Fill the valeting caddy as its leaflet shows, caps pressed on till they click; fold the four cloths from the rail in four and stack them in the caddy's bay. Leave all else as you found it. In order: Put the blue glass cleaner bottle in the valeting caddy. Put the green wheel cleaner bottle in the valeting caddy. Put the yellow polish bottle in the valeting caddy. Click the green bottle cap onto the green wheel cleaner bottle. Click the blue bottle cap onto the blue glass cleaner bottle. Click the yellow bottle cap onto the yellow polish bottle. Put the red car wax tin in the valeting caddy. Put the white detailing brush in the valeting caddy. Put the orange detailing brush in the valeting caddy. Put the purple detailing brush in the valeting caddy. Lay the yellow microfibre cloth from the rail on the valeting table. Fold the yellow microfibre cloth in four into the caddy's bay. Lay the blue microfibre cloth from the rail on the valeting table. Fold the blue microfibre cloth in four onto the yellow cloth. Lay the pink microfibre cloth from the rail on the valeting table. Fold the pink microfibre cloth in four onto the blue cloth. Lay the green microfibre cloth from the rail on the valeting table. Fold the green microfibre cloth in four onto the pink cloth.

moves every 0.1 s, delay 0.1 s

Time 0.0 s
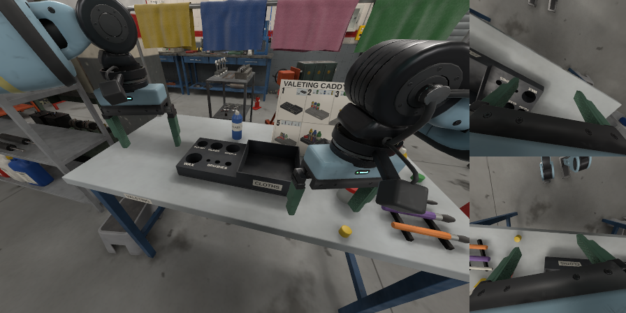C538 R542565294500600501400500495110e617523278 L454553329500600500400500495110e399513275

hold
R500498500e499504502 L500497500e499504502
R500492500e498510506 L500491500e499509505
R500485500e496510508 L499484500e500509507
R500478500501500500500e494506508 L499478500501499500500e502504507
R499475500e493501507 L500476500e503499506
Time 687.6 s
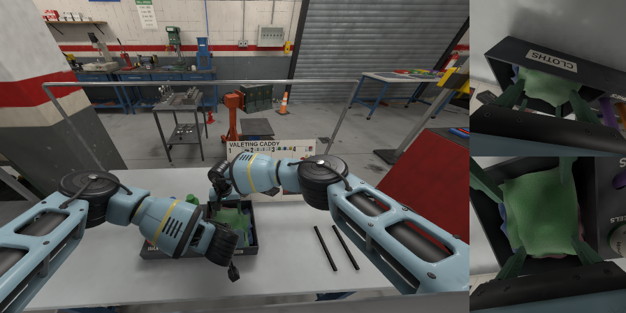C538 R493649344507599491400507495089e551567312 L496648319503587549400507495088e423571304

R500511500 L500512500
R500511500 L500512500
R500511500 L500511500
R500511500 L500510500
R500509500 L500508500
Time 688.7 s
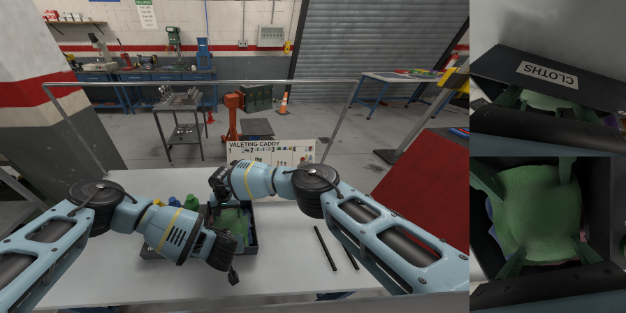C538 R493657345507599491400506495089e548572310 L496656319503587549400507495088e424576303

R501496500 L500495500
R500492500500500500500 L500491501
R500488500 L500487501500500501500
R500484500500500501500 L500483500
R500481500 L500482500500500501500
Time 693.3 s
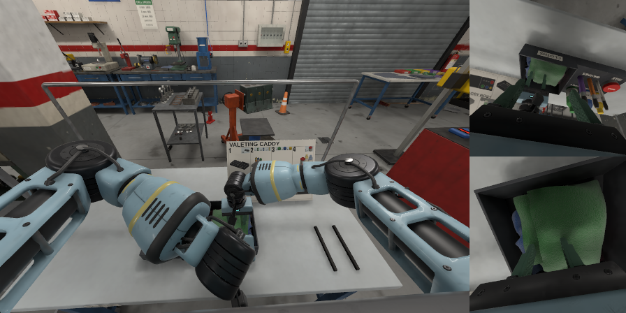C538 R503654336500600494400500495049e568566313 L497617300497588548400500495088e430554308

R500501500500500500496
R500500500
R500500500500500500503
hold
hold
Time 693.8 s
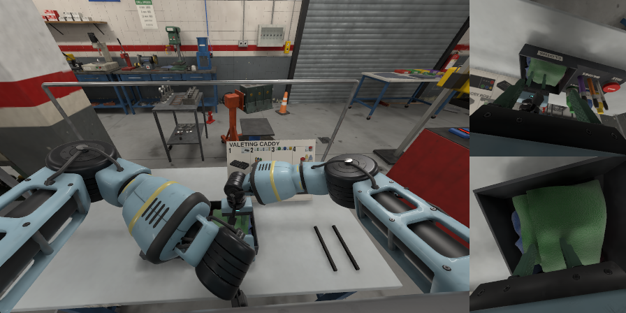C538 R503654336500600494400500495048e568567313 L497617300497588548400500495088e431554308

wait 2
R499500500500500500495
R498499500
R496499500500500500495
R496500500500500500495
R497500500
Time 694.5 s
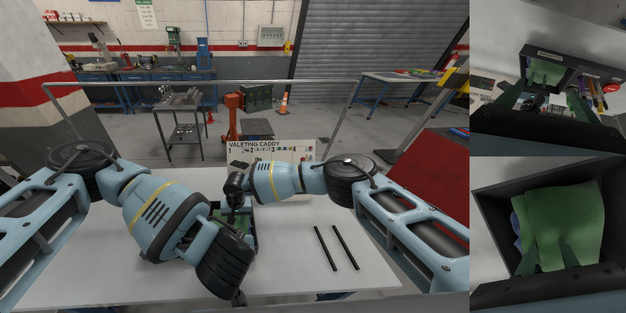C538 R502654336500600494400500495038e567567313 L497617300497588548400500495088e430554308

R497500500500500500495
R497500500
R497500499500500500495
R497500500
R497499500501500500495
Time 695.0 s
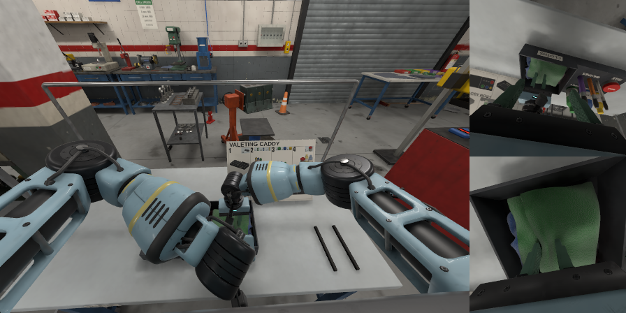C538 R500654336500600494400500495028e566567313 L497617300497588548400500495088e430554308

R497500500
R497500500500500500495
R497500500
R496499500500500500495
R496500500
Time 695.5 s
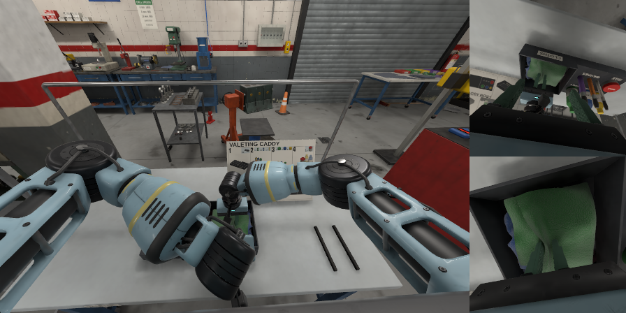C538 R499654336500600495400500495013e564567313 L497617300497588548400500495088e430554308

R497500500500500500496
hold
R499500500500500500497
R500500500
R500500500500500500497
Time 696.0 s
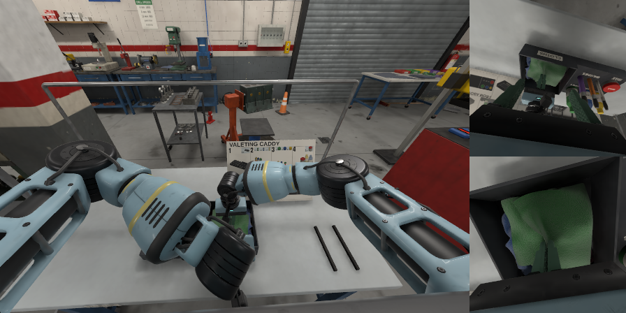C538 R498654336500600495400500495003e563567313 L497617300497588548400500495088e430554308

hold
hold
R500500500500500500505
hold
hold
hold
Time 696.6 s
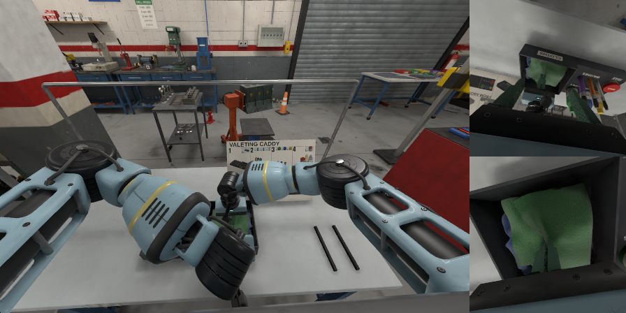C538 R498654336500600495400500495003e563567313 L497617300497588548400500495088e430554308

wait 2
R500499500
R501498500
R501496500
R501495500
R501494500
R501495500
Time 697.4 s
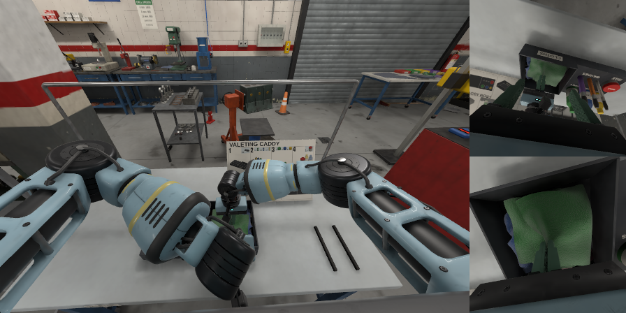C538 R498652336500600495400500495003e564566313 L497617300497588548400500495088e430554308

R502496500
R503496500
R504497500
R505498500
R506499500
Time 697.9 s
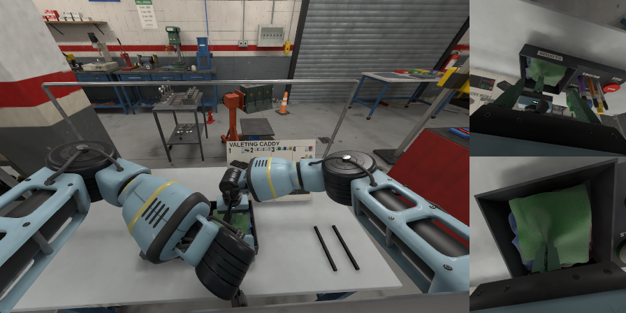C538 R500650336500600495400500495003e565565313 L497617300497588548400500495088e430554308

R506499501
R506500501
R506500500
R504500500
R502499500
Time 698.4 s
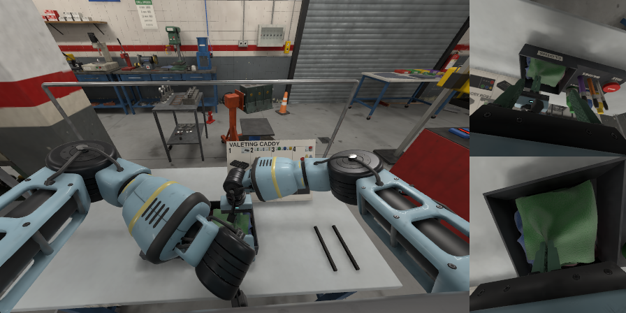C538 R503649336500600495400500495003e568564313 L497617300497588548400500495088e430554308

hold
R501500500
hold
hold
hold
R500500500500500500490
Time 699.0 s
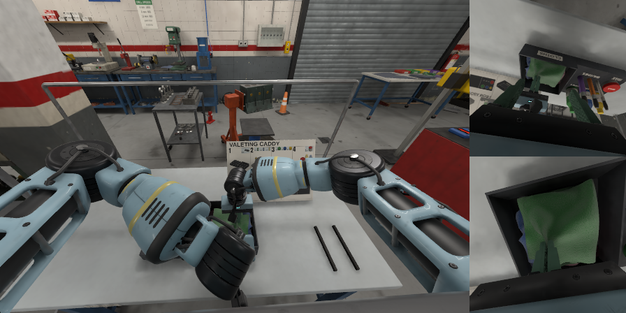C538 R503649336500600495400500495003e569564313 L497617300497588548400500495088e430554308

R501500500
R502499500
R503499501
hold
R502500500500500500523
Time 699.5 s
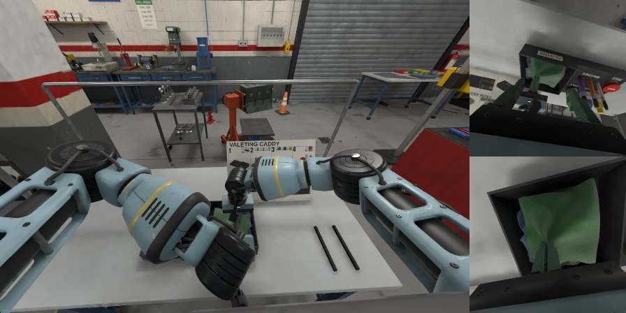C538 R504649336500600495400500495002e570564313 L497617300497588548400500495088e430554308

R502498500
R502497500500500500538
R503495500
R504494500500500500525
R504492500
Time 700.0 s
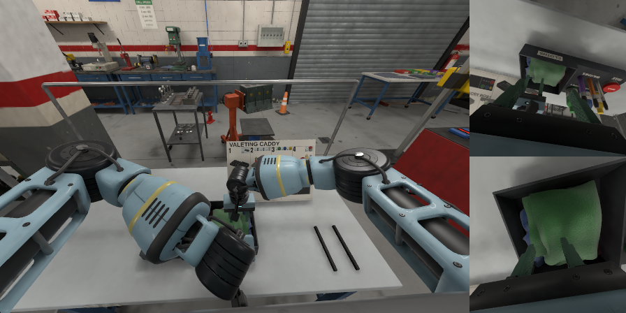C538 R505647336500600495400500495058e571563313 L497617300497588548400500495088e431554308

R503491500
R501492501
R499493501
R498490502
R497485503500500500503
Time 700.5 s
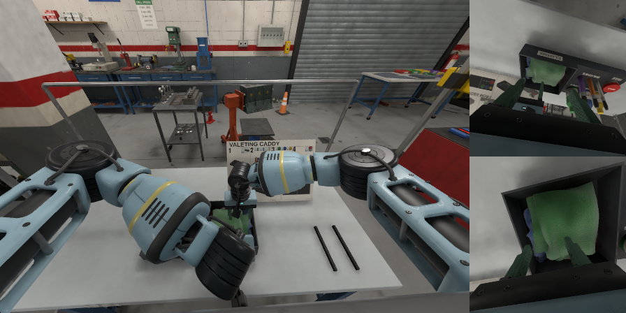C538 R506643337500600495400500495065e573560314 L497617300497588548400500495088e430554308

R497483503
R497483503500500500504
R497483504
R497483503
R498487503
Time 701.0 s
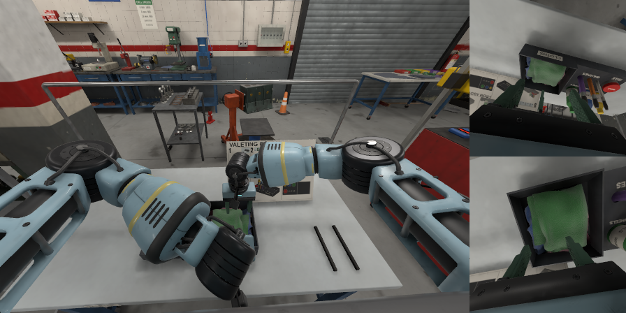C538 R505634339500600495400500495070e573556314 L497617300497588548400500495088e430554308

R498493502
R499497501
hold
hold
hold
R503496499 L498497500499500499500
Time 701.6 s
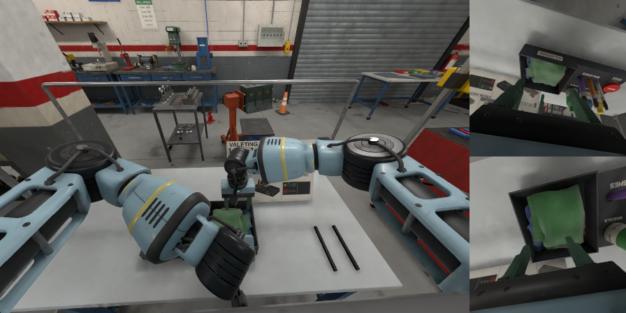C538 R504631339500600495400500495070e572554314 L497617300497588548400500495088e430554308

R506492499500500500504 L496494502498500499500
R510484499501500501500 L491489505496500500500
R514478498501500502504 L487484506494500500500
R519472498502500502500e526480495 L483480508493500500500
R521469497502500502503e528478493 L480478509492500500500
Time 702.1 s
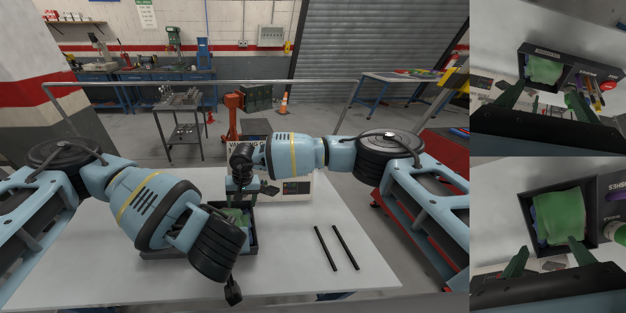C538 R508625339498600496400498495078e578550313 L494613302498590543400500495088e424551307

R522469496502500503500 L477479510492500500500
R523473495 L474481510492500499500
R524477494501500502500 L471484510492500499500
R523480494500500502503 L468486510493500498500
R524483493 L465489509494500498500
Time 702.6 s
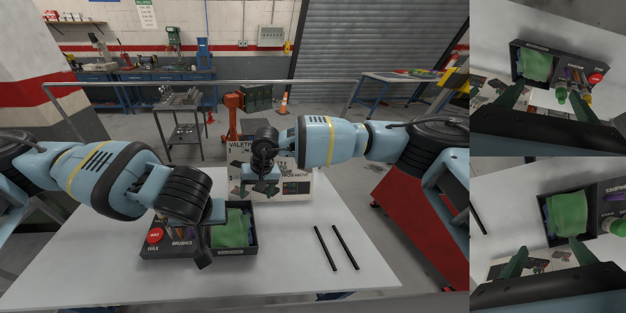C538 R520610336494600500400494495081e594541309 L481602307499596529400501495088e404545300

R524486492500500501500 L463490509494501498500e459495474
R524487491500500501500 L462491510494501498500
R524487492499500501503 L462491510494500498500
R524488492499500501500 L461492509494500498500
R524488492500500501500 L461492508494500498500
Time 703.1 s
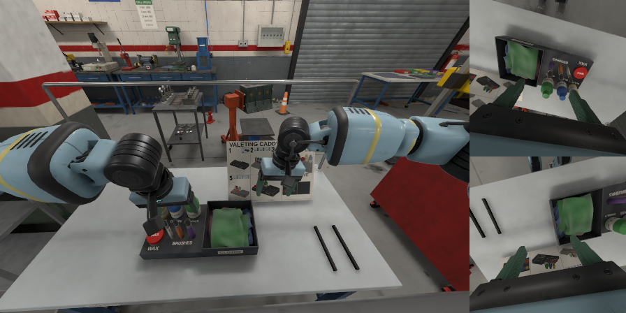C538 R533601332491600500401491495087e608538301 L462596312505598518400506495088e383544287

R523488491500500502500 L461493506494500498500
R522490491e521496482 L461495504495500498500
R521493491499500501500e519497483 L460496501496500498500
R520493491499500502500e520499482 L459497499497500498500
R520495490499500502500 L459500497497500498500
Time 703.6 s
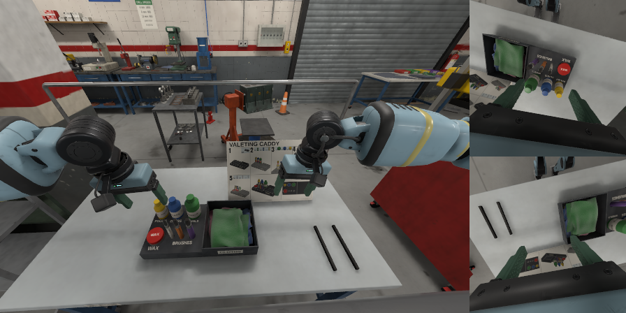C538 R546596328489599500401489494087e620537292 L441593315510599508401510495088e369545271

R520496490500500502500 L460500495497500498500
R519496490500500502500 L460500494497500498500
R519496490500500502500 L460500494497500498500
R517496492500500502500 L463500495498501498500
R515497493 L468500496498501498500
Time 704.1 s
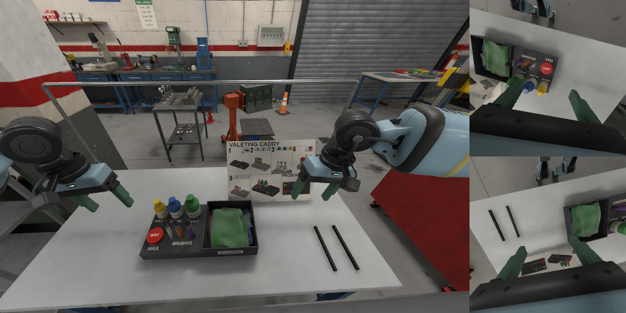C538 R556593322484599499401484495087e630538281 L419592313515599503401515495088e360547253

R511498495499500501500 L478501497498500499500
R507499497 L487500499
L495500500
hold
hold
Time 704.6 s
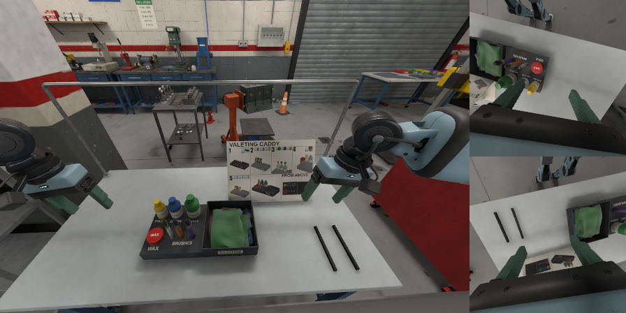C538 R561592320483598499402483494087e634540276 L409592312517598501402517495088e358548246

L500500500
hold
hold
hold
hold
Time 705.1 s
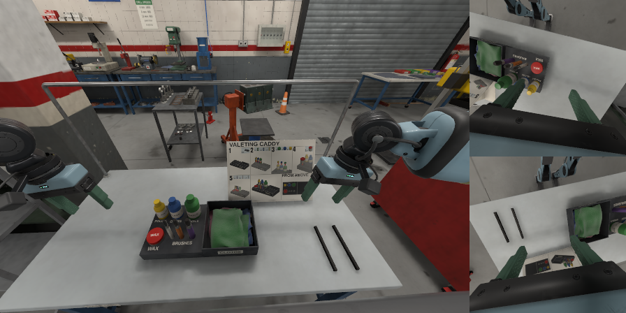C538 R561592320483598499402483494087e634540276 L409592312517599501402517495088e358548246

hold
hold
hold
hold
hold
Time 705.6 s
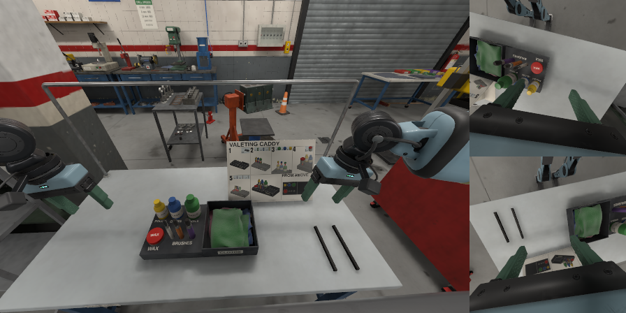C538 R561592320483598499402483494087e634540276 L409592312517599501402517495088e358548246

done
